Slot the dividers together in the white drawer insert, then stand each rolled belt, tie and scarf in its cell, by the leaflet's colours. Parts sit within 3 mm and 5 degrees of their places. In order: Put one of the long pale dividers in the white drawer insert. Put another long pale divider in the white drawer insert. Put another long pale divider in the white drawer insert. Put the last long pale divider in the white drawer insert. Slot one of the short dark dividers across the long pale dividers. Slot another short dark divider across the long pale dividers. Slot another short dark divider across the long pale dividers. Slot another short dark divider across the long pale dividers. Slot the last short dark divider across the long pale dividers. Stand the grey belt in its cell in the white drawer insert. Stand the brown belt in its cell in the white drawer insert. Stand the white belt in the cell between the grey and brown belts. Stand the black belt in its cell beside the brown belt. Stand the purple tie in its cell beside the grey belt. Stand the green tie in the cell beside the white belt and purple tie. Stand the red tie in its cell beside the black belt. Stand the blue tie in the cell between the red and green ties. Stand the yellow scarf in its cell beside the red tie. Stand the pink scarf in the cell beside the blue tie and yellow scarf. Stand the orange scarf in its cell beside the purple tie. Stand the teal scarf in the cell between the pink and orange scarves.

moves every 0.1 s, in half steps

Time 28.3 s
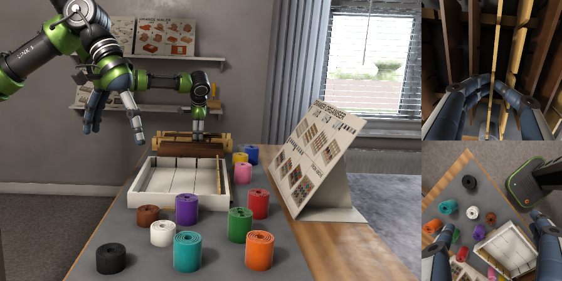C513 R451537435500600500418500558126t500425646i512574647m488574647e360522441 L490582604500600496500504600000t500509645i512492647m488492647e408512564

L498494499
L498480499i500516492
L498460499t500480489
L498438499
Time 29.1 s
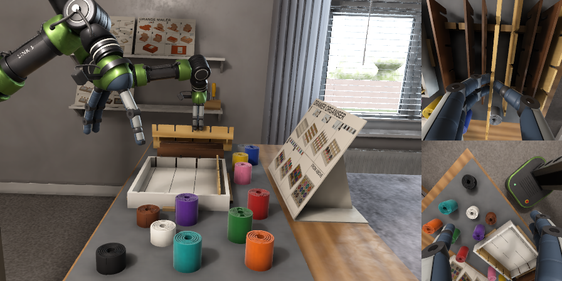C513 R451537435500600500418500558126t500425646i512574647m488574647e360522441 L490566600500600496507504600000t500508645i512492646m488492647e405513562

L496470414501538503500
L498484408501542503500
L500492404501544503500
L498498402501544503500
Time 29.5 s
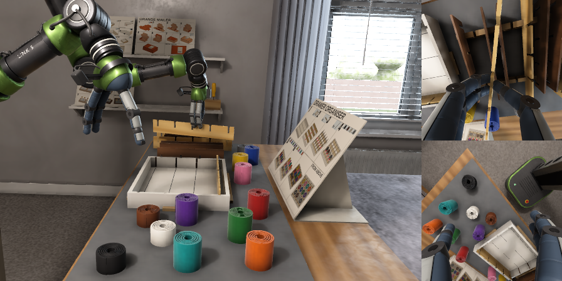C513 R451537435500600500418500558126t500425646i512574647m488574647e360522441 L490562584498600498532503595000t500508645i512492646m488492647e401516556

L498500402501544503500
L497498401499546502500
L497498401499546502500
L498498402499546502500
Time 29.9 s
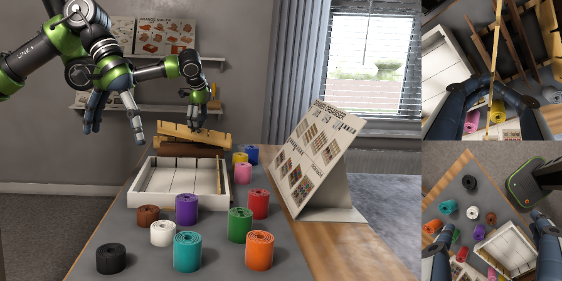C513 R451537435500600500418500558126t500425646i512574647m488574647e360522441 L490562567496600499557503582000t500508645i512492646m488492647e397518552

L498500402499544502500
L498498402499544502500
L499498400499544504500
L498498402499546504500
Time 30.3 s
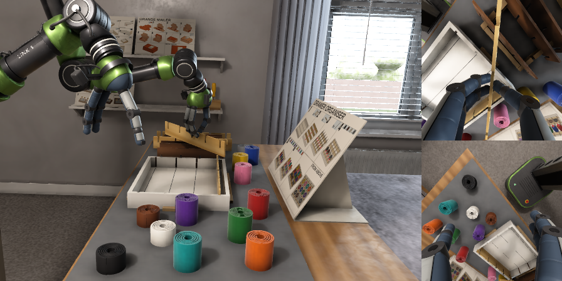C513 R451537435500600500418500558126t500425646i512574647m488574647e360522441 L490562549494600501577504563000t500508645i512492646m488492647e395518548

L498498402499546504500
L498498402497544503500
L498500402497544503500
L497502406497542503500
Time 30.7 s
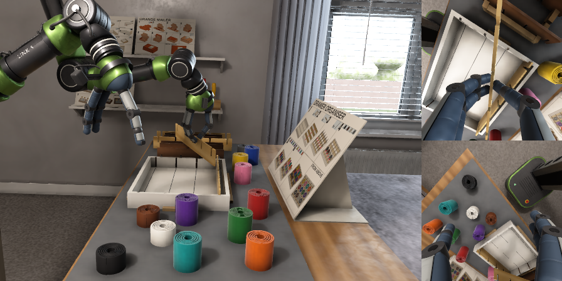C513 R451538435500600500418500558126t500425646i512574647m488574647e360522441 L490562531492600502592507539000t500508645i512492646m488492647e395518544

L497504412499540504500
L497506418499538504500
L499510423497536503500
L499516432497532503500
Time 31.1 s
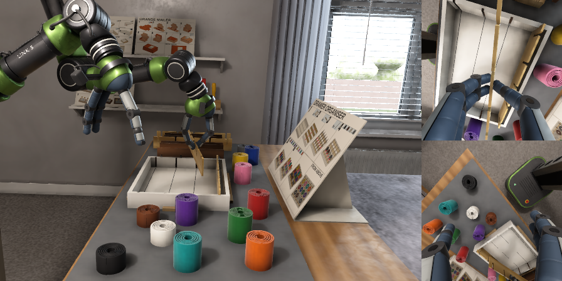C513 R451538435500600500418500558126t500425646i512574647m488574647e360522441 L490564516490599504598509516000t500508645i512492646m488492647e397516540

L498522440497528503500
L497528454497520501500
L498530470497514501500
L497526484
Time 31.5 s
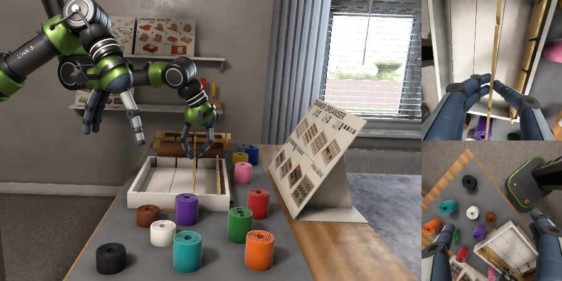C513 R451538435500600500418500558126t500425646i512574647m488574647e360522441 L490569507489599504599511502000t500508645i512492646m488492647e399516538

L498518495
hold
Lt500480490i500517492m500518491
hold
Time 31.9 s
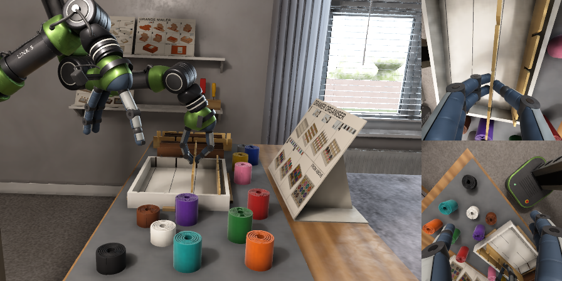C513 R451538435500600500418500558126t500425646i512574647m488574647e360522441 L490571506489599504599511501000t500508645i512492646m488492647e399515538

hold
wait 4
L499504504501502498500
L499508504501502496500
L499508504
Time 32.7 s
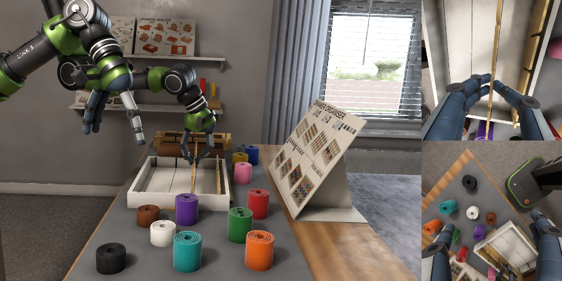C513 R451538435500600500418500558126t500425646i512574647m488574647e360522441 L490572506490599504600510500000t500508645i512492646m488492647e399516538

L502504501499502497500
L504502499
L504504499
L503506499
